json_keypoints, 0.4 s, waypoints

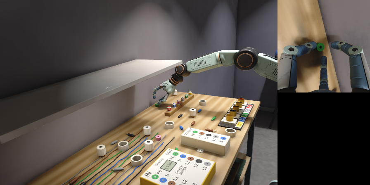R 799 49 46, 61 20 -76, 63 -70 32, 41, tips 0 -29 147, 24 14 146, -25 15 146. Base. Camera 114 1143 514, 58 -76 -30, -81 -58 -9
{"arm": {"points": [725.0, 24.8, 138.0, 779.2, 70.6, 36.5, 818.2, 27.6, 56.4], "thumb": [0.0, -28.6, 146.6], "index": [24.4, 14.3, 146.1], "middle": [-25.3, 14.7, 146.3]}, "base": [0.0, 0.0, 0.000]}

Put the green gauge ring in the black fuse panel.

{"arm": {"points": [739.1, 28.0, 119.8, 793.3, 74.1, 18.5, 832.2, 31.8, 38.2], "thumb": [0.0, -28.4, 146.5], "index": [24.4, 14.4, 146.0], "middle": [-24.9, 14.6, 146.2]}, "base": [0.0, 0.4, 0.000]}
